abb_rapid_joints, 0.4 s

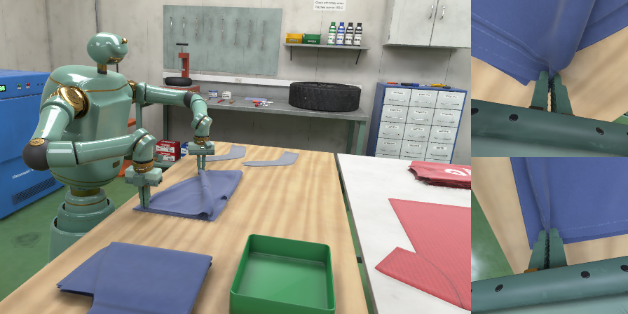R joints 52 65 -42 112 113 -116 -15, 457 -354 23, 0 6 -100, 100 1 0, 4. L joints 99 20 -100 89 114 -94 30, 528 65 16, 1 0 -100, -93 -37 -1, 6. Torso joints 231. Base. Camera 951 -1411 525, -17 94 -28, 98 20 5
T_ROB_R: MoveAbsJ [51.8,65.3,-42.1,111.8,113.3,-115.8,-14.8], vmax, fine, tool0;
T_ROB_R: g_MoveTo 3.5;
T_ROB_L: MoveAbsJ [99.3,19.6,-100.5,89.1,114.1,-93.6,30.2], vmax, fine, tool0;
T_ROB_L: g_MoveTo 6.1;
Set_torso [230.9];
Set_base [0.0,0.0,0.0];

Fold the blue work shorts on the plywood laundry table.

T_ROB_R: MoveAbsJ [52.4,65.2,-42.4,111.6,113.9,-116.4,-14.4], vmax, fine, tool0;
T_ROB_R: g_MoveTo 0.0;
T_ROB_L: MoveAbsJ [99.4,19.5,-100.4,88.7,114.4,-93.8,29.8], vmax, fine, tool0;
T_ROB_L: g_MoveTo 6.5;
Set_base [-0.1,0.1,0.0];
